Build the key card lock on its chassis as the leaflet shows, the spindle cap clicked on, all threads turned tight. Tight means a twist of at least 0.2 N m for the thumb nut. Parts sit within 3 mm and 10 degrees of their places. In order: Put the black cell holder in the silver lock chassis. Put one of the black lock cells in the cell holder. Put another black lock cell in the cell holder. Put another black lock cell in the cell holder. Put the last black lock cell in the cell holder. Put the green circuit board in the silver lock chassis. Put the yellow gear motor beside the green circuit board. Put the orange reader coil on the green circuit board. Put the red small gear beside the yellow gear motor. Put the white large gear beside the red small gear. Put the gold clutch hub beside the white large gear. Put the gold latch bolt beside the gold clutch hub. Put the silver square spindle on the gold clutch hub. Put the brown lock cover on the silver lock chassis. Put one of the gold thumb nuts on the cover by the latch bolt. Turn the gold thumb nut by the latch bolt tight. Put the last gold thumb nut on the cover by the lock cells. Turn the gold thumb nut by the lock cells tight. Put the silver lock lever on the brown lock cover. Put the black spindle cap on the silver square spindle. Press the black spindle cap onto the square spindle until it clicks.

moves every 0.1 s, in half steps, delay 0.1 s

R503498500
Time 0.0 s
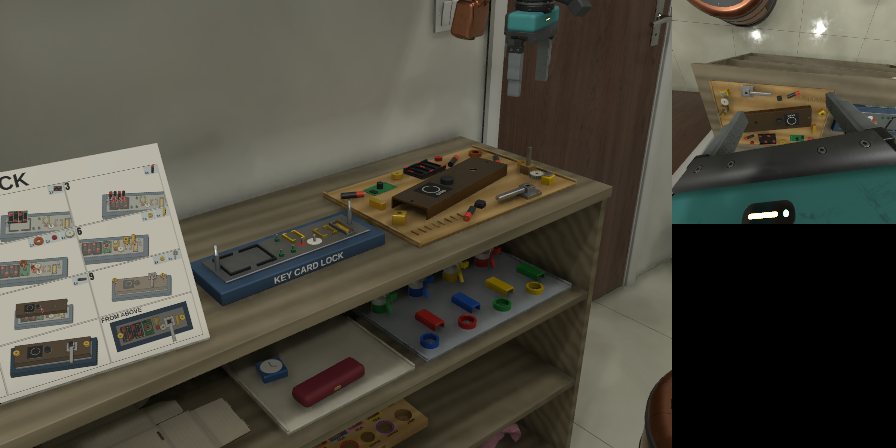C526 R580578547500600500441500419110

B501503500
B504511500
B507523500
B511535500
B514544501
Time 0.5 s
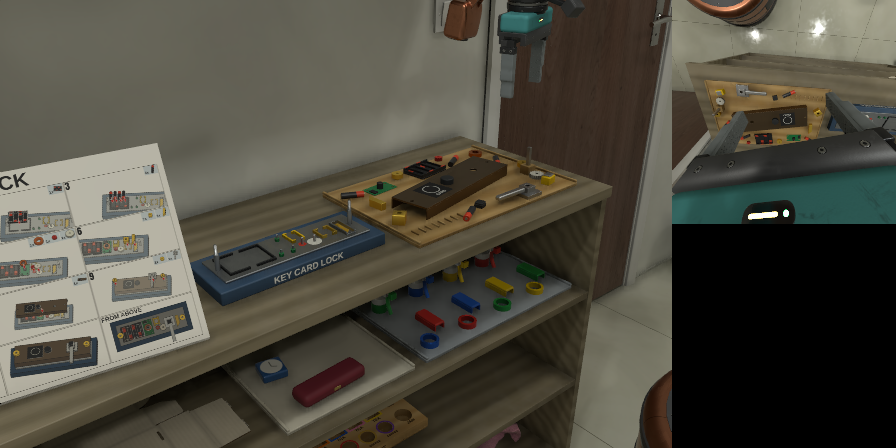C526 R574578543500600500441500419110

R499498496 B517552501
B519558501
B520562501
B520563501
B520563500
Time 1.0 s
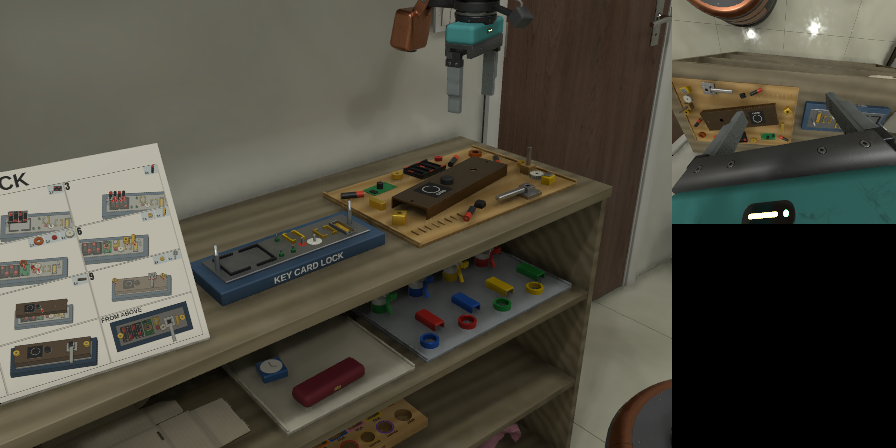C526 R549578524500600500441500419110

B519560500
B517555501
B515548501
B513540501
B510530500
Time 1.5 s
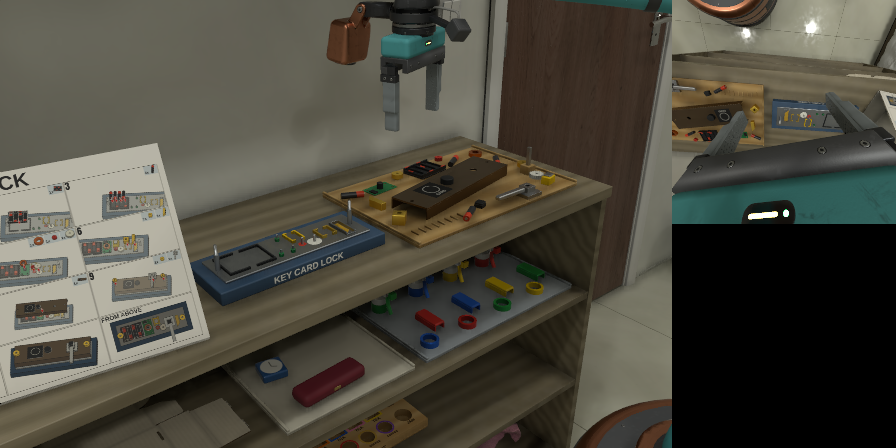C526 R524578506500600500441500419110

B506518500
hold
hold
hold
hold
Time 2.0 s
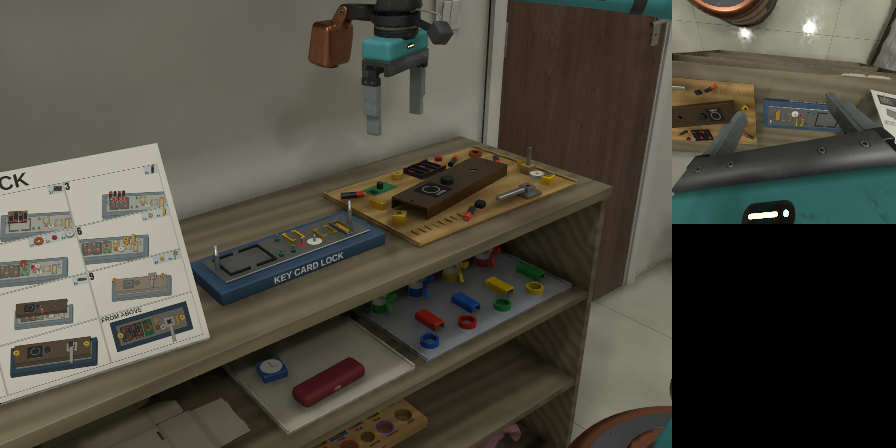C526 R519578502500600500441500419110

hold
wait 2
R504498495
R505498489501500504500
R509500469501500509500
R516502447503500515500
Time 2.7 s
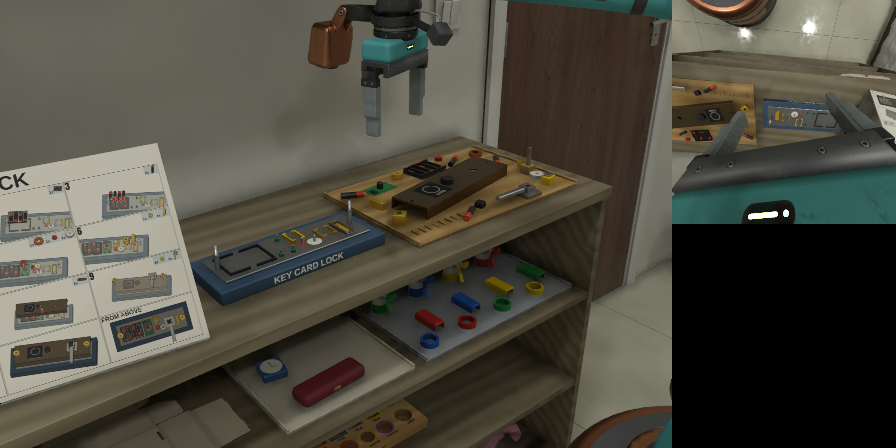C526 R518578501500600500441500419110

R521506416504500522500
R524508394504498529500
R528508379505498534500
R530508373505500535500
R527508381504500534500
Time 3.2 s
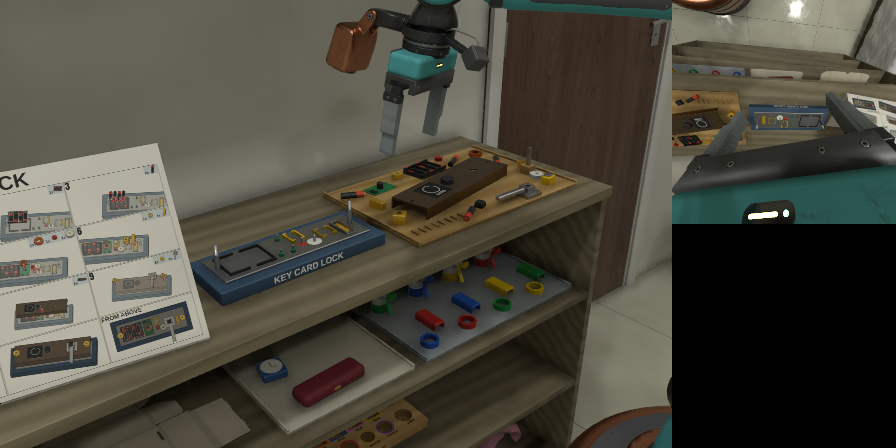C526 R523580482482598503442492419110

R525508394503500529500
R519506417503498522500
R515504440502498518500
R511500465
R507498481499500506500
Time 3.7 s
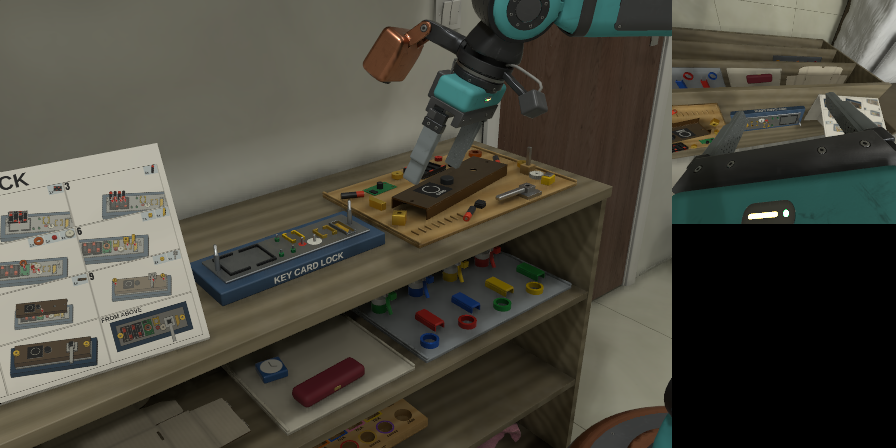C526 R527582460462592507445484418110

R502498492
hold
hold
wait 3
R504496500
hold
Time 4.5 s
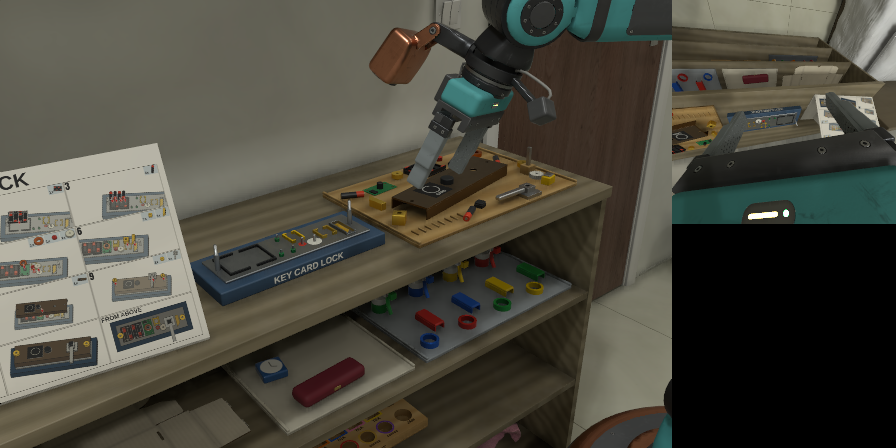C526 R528582457459591507446482418110

hold
hold
R503486505
R506474513
R510458539500502500500
R515452569498504501500
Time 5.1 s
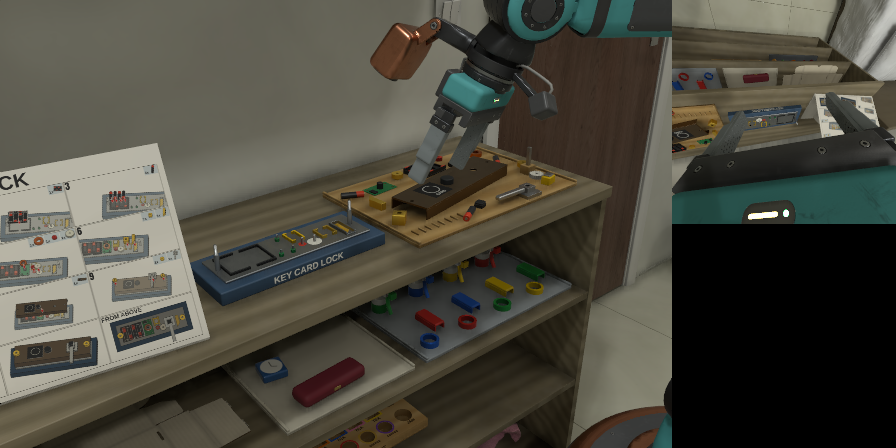C526 R528580458459591507446482418110

R522460602497506499500
R527476623496508498500
R531490635497508492500
R531498639498508489500
R530500640496510488500
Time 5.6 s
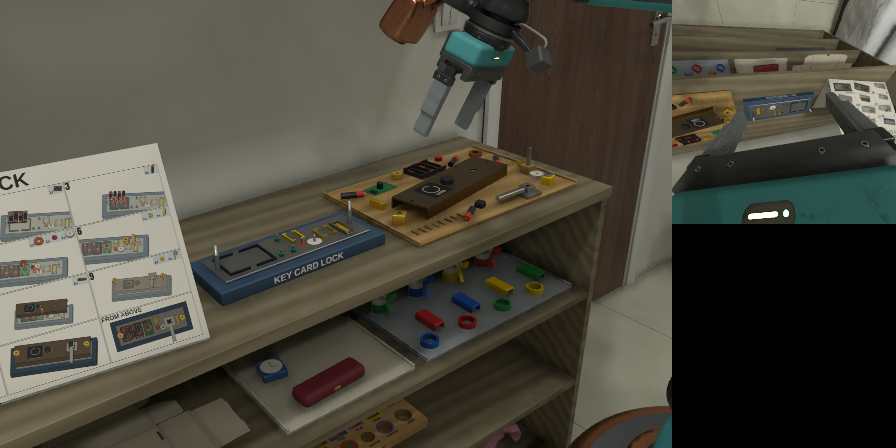C526 R533573481461592506442480421110

R531500643496510484500
R535500646496510481500
R535502651495510478500
R537502651495512478500
R537502653496512477500
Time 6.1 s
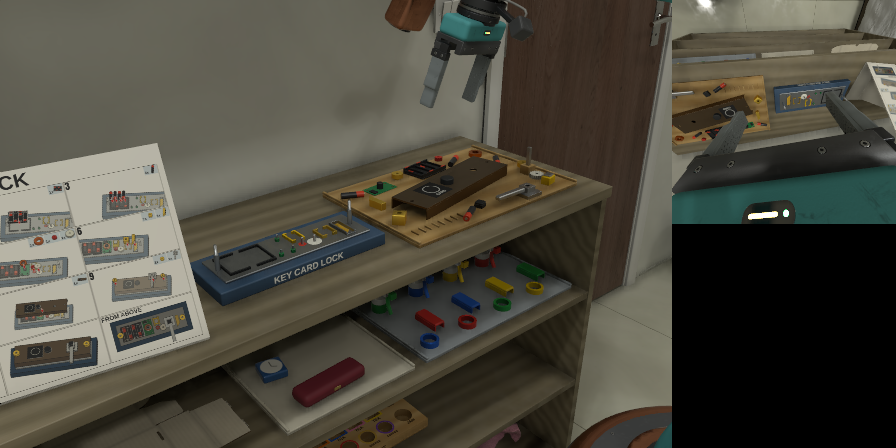C526 R540573514473596504434485426110

R537502653497512479500
R536506654498510477500
R537516653497510477500
R536530653497510480500
R534540654498510485500
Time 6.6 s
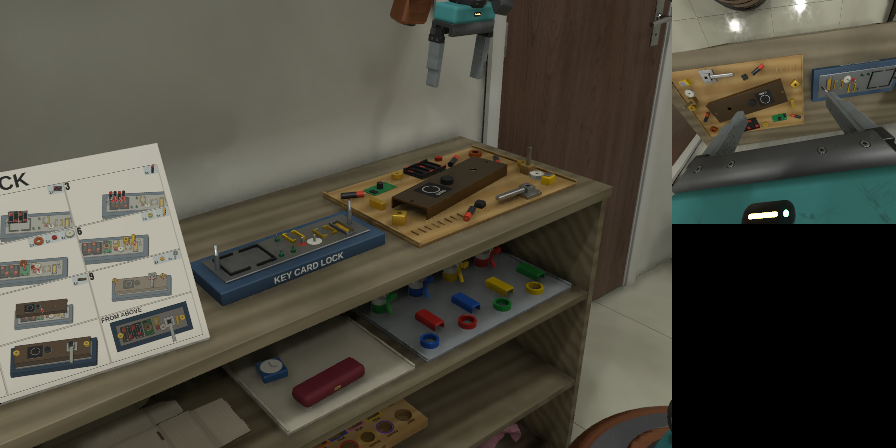C526 R548575549490600501426493433110

R535546654499510486500
R533546649501510490500
R531544645501510493500
R526536628
R521526604501506498500
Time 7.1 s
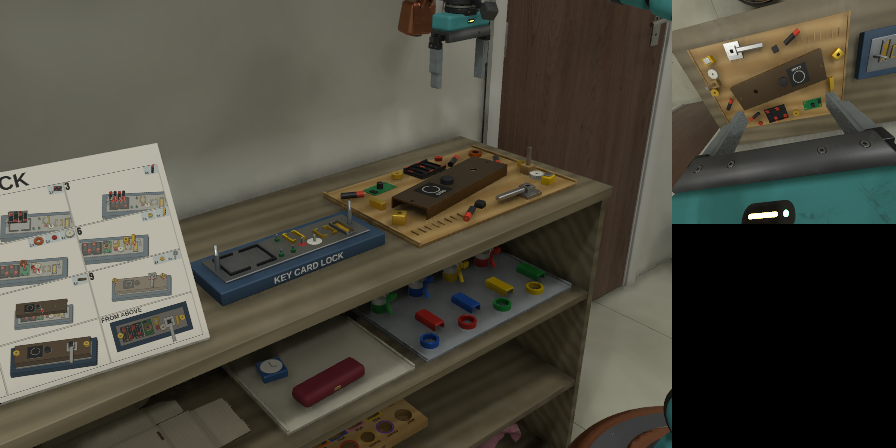C526 R555585584499600499421499439110

R513516570
R509508539
R504502515
hold
hold
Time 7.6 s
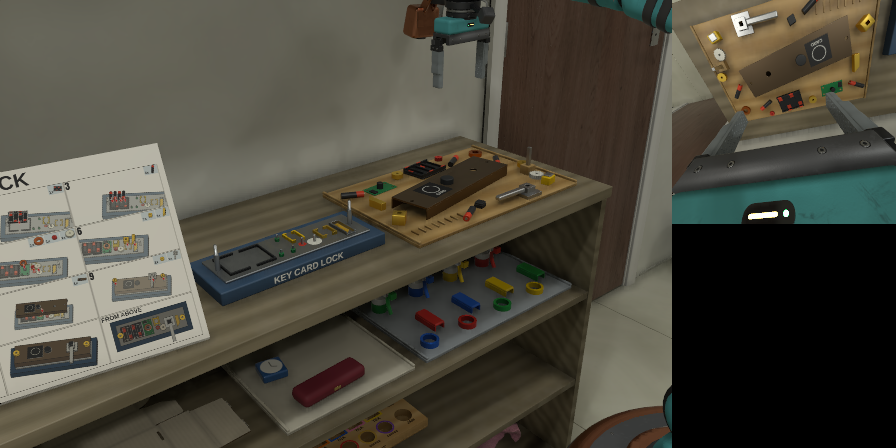C526 R559589600500600499419499441110

hold
hold
hold
R500498497
R498498496
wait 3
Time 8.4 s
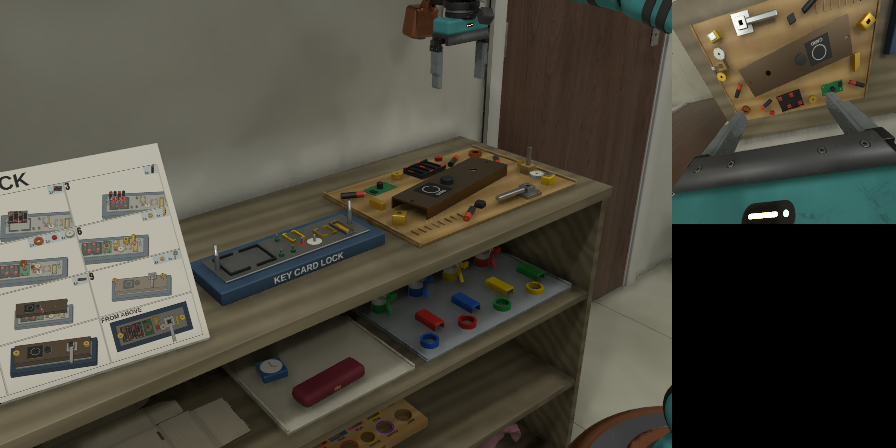C526 R558589600500600500419500441110

E500503
E498522
E494552
E490584
E488604
E488604
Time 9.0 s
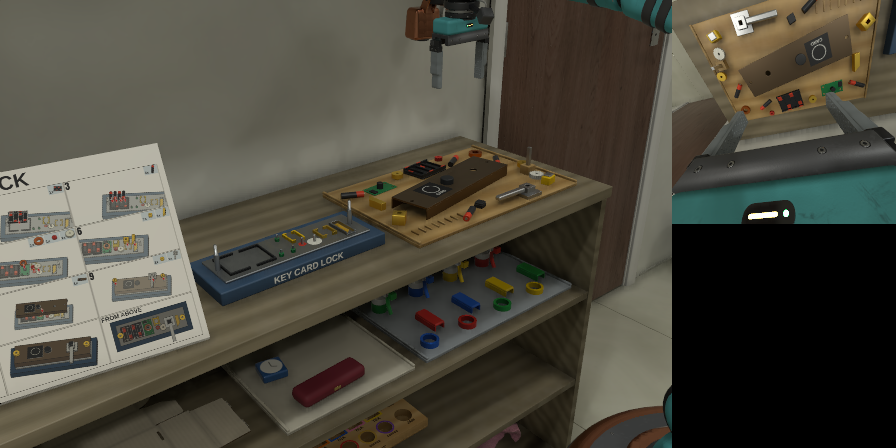C526 R558589600500600500419500441110

E491583
hold
hold
hold
hold
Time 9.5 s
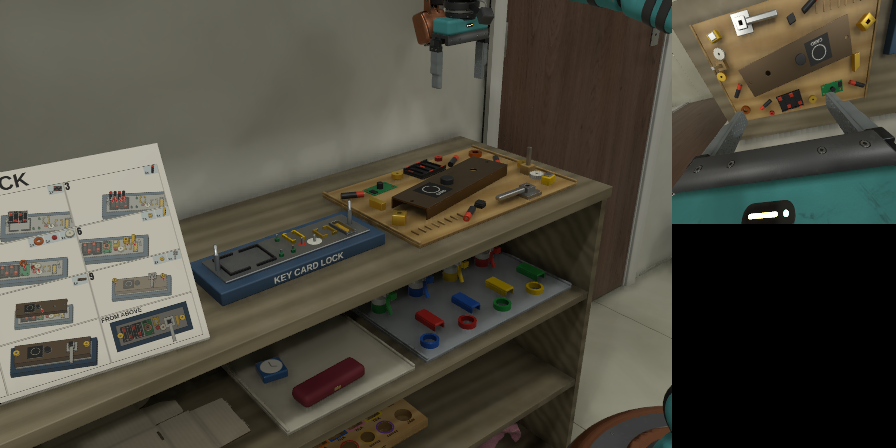C526 R558589600500600500419500441110

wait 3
R500498497500504500500
R497498500500510500500
R493498507500522500500
R487496515500536500461
R482498524500556500500
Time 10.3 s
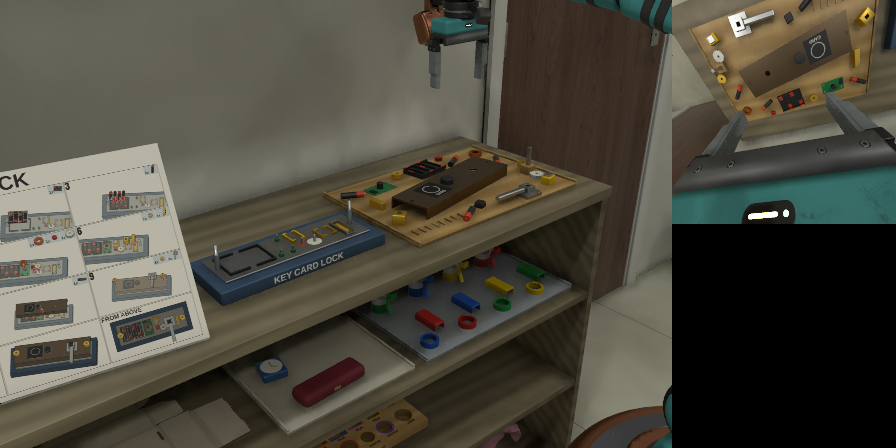C526 R558589601500600500416500446110

R476502530500572500500
R474516535501582498500
R473534536501586498500
R472556536502588500500
R472574538502588500500
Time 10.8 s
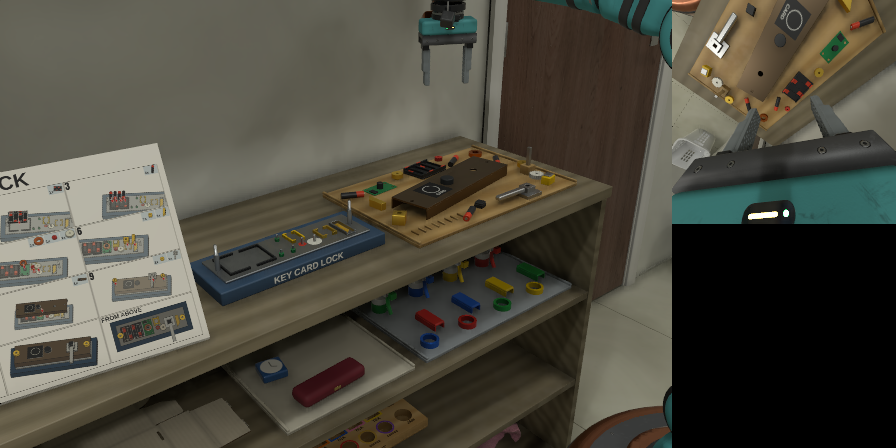C526 R552592608500600499400500499071

R471588536502586500500
R473594535500580500500
R477594528500568500500
R485592521500554500500
R489592511500534500500
